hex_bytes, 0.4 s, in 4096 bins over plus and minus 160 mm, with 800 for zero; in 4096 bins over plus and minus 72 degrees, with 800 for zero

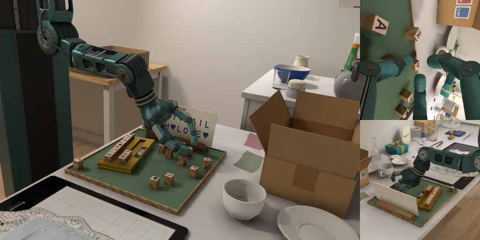R 42 331 705, 71 55 -44, 14 -72 -68, 24, tips 0 -20 153, 18 10 153, -18 10 152. Base. Camera 399, 3 35 94, 100 -8 0

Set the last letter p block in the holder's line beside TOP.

7E78568609817E1361D66800800800800800800800800800800800800
